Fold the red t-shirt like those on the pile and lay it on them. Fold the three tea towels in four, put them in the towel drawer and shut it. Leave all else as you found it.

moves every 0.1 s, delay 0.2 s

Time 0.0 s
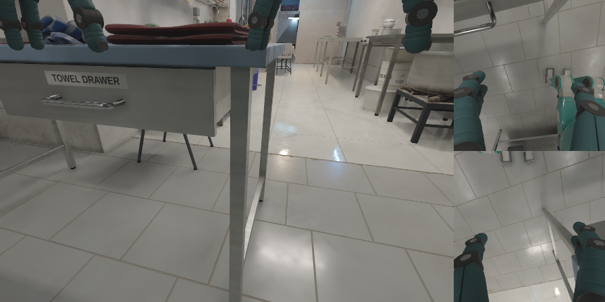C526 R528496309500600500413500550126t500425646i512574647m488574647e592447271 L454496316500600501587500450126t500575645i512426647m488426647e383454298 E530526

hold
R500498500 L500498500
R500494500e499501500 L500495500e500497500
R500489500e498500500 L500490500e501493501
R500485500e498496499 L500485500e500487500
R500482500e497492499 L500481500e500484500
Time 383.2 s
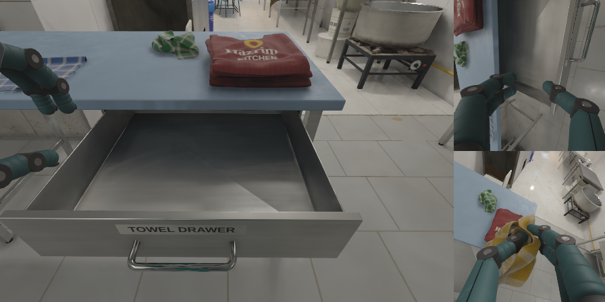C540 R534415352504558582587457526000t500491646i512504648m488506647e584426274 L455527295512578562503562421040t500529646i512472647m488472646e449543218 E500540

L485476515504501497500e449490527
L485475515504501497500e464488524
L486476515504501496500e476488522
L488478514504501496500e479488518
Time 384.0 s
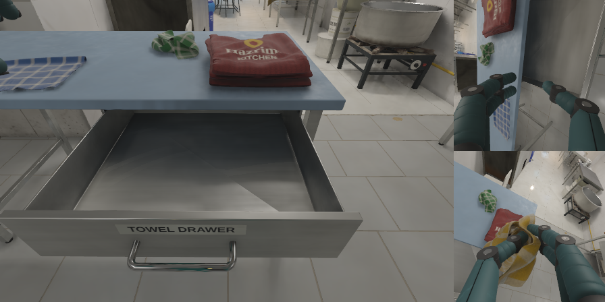C540 R534414352504558582587457526000t500491646i512504648m488506647e584426273 L444509306519570569507569428040t500529646i512472647m488472646e426536235 E500540

hold
hold
L500501501
L500501502
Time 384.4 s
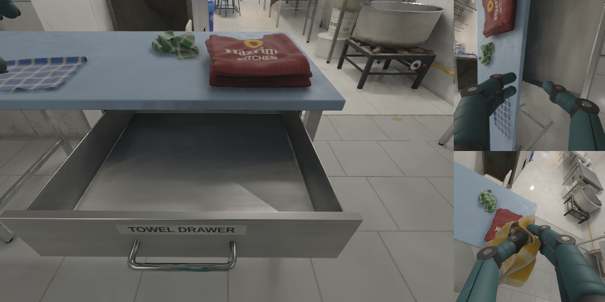C540 R534415352504558582587457526000t500491646i512504648m488506647e584426273 L444509306519570569507569428040t500529646i512472647m488472646e425536235 E500540

hold
hold
hold
hold
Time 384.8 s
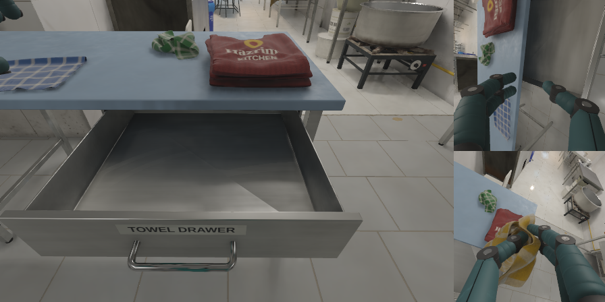C540 R534415352504558582587457526000t500491646i512504648m488506647e584426273 L444510307519570569507569428040t500529646i512472647m488472646e425536235 E500540

hold
hold
hold
hold
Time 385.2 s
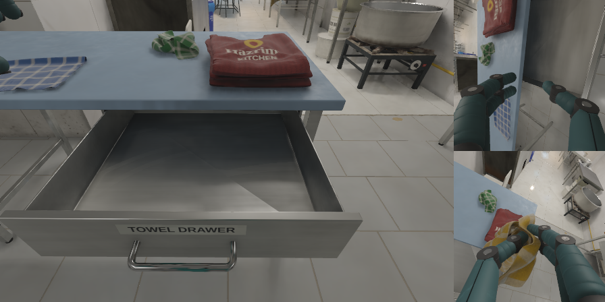C540 R534415352504558582587457526000t500491646i512504648m488506647e584426273 L444509307519570569507569428040t500529646i512472647m488472646e425536235 E500540

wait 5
B500502500
B501505500
B501508500
B500510500
B500513500
B501516500
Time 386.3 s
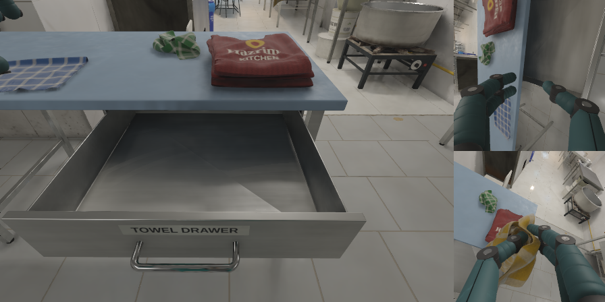C540 R534415352504558582587457526000t500491646i512504648m488506647e584426273 L444509307519570569507569428040t500529646i512472647m488472646e425536235 E500540

B501518500
B501520499
B501522499
B501524500
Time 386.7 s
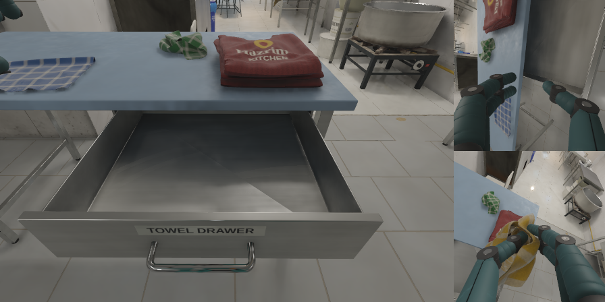C540 R534415352504558582587457526000t500491646i512504648m488506647e584426273 L444509307519570569507569428040t500529646i512472647m488472646e425536235 E500540

B501526500
B501528500
B502530500
B502532500
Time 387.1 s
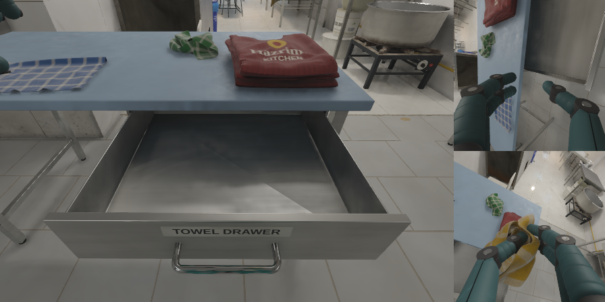C540 R534415352504558582587457526000t500491646i512504648m488506647e584426273 L444509307519570569507569428040t500529646i512472647m488472646e425536235 E500540

B501533499
B501535499
B502536499
B502537500
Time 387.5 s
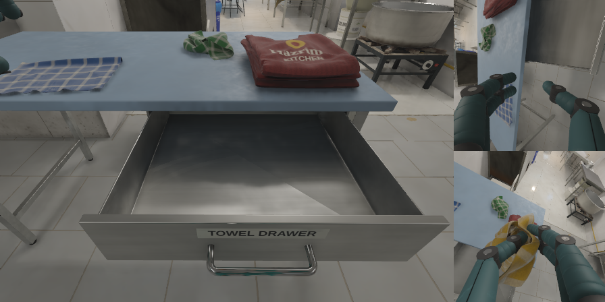C540 R534415352504558582587457526000t500491646i512504648m488506647e582426273 L444510307519570569507569428040t500529646i512472647m488472646e423536235 E500540

B502538500
B502538500
B502538499
B501539499
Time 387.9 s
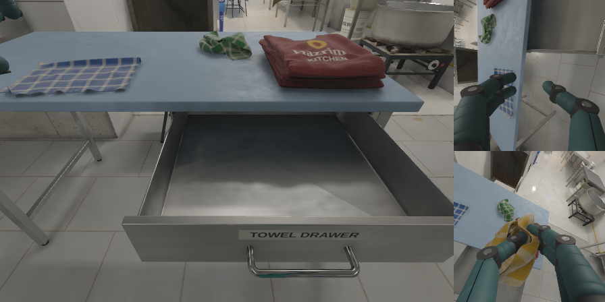C540 R534415352504558582587457526000t500491646i512504648m488506647e584426273 L444510307519570569507569428040t500529646i512472647m488472646e425536235 E500540

B501540500
B502540500
B502539499
B502538499
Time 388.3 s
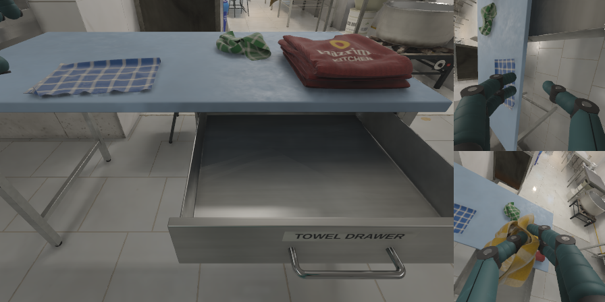C540 R534415352504558582587457526000t500491646i512504648m488506647e584426273 L444509307519570569507569428040t500529646i512472647m488472646e425536235 E500540

B502537500
B502537500
B501537500
B501536499
